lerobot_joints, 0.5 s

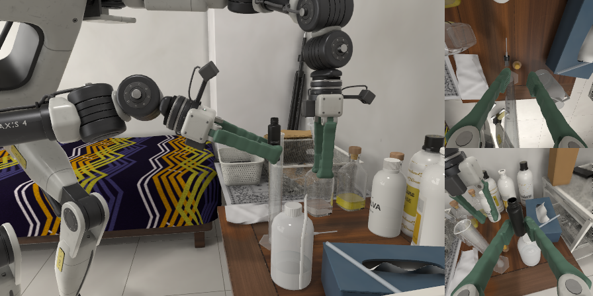R joints 67 -9 -58 81 12 -41 17, 685 225 259, 73 56 -39, 60 -80 0, 21. L joints 125 35 -107 62 -66 8 -26, 719 387 185, 5 -8 -100, 58 -81 9, 32. Torso joints 237. Camera 966 -250 412, -62 74 -26, 77 64 -2
{"right_j1.pos": 66.6, "right_j2.pos": -8.7, "right_j3.pos": -58.0, "right_j4.pos": 80.5, "right_j5.pos": 12.1, "right_j6.pos": -40.6, "right_j7.pos": 17.1, "right_grip.pos": 17, "left_j1.pos": 124.8, "left_j2.pos": 35.4, "left_j3.pos": -107.1, "left_j4.pos": 62.1, "left_j5.pos": -66.3, "left_j6.pos": 8.5, "left_j7.pos": -25.6, "left_grip.pos": 26, "t1.pos": 236.5}

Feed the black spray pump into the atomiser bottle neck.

{"right_j1.pos": 66.6, "right_j2.pos": -8.7, "right_j3.pos": -58.0, "right_j4.pos": 80.5, "right_j5.pos": 12.1, "right_j6.pos": -40.6, "right_j7.pos": 17.1, "right_grip.pos": 0, "left_j1.pos": 115.5, "left_j2.pos": 33.8, "left_j3.pos": -106.9, "left_j4.pos": 55.0, "left_j5.pos": -59.8, "left_j6.pos": 6.7, "left_j7.pos": -23.6, "left_grip.pos": 26, "t1.pos": 236.6}
